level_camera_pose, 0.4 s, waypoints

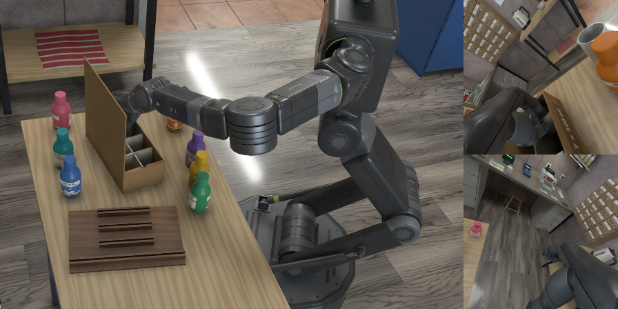R -68 735 1470, 0 100 0, -99 0 14, 96, tips 15 -12 123, 21 106 124, 4 106 125, -13 107 122, -28 104 102. L -128 1059 1204, -18 98 -1, 52 9 -85, 0, tips 15 -40 124, 23 -53 125, 7 -52 125, -9 -41 57, -21 -40 52. Base. Camera 1117, 10 68 73, 99 -14 0
R483684618500600500401500514096t500500500i500500500m500500500r500500500l500500500 L468765551482598499552509415000t500500500i500500500m500500500r500500500l500500500 B500500500

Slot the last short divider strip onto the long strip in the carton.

L469765550482598501542509410000t503481492i498508497m499509496r499499498
